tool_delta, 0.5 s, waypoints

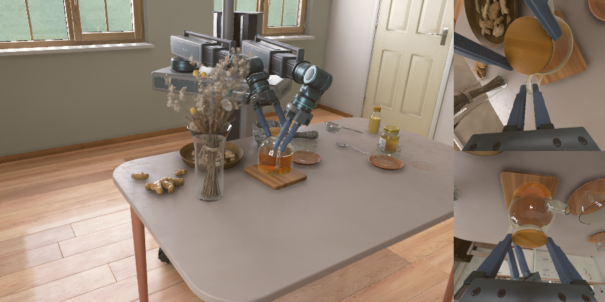R 177 430 1218, 37 79 -49, 79 0 61, 71. L 177 454 1137, -44 89 -12, 88 45 14, 13. Camera 584, 1 38 92, 100 -2 0

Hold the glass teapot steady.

R503500503500504500490 L500500500500500501496
